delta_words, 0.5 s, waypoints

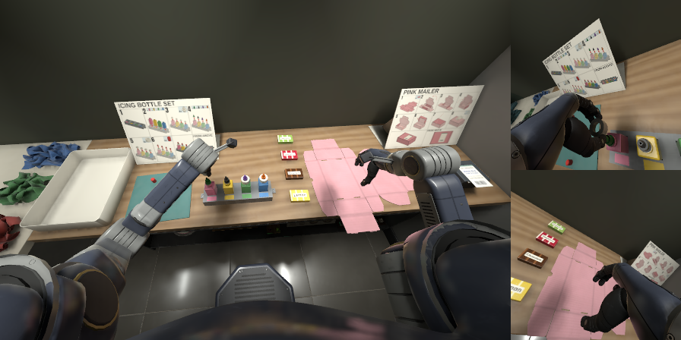R 372 493 334, 0 100 0, 18 0 98, 68, tips 15 5 125, 24 88 125, 6 89 125, -10 41 66, -21 39 60. L -189 530 372, 0 100 1, 57 1 -82, 26, tips 15 -25 124, 24 -66 125, 6 -67 125, -10 -43 56, -22 -42 51. Base. Camera 710, 0 82 57, 100 0 0

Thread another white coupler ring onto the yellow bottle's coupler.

R right 1 close 1t500500500i500500500m500500500r500500500l500500500 L right 73 down 16 near 11 ccw 11 close 15t501479494i498510497m500511496r500500500l500500500 B500500500
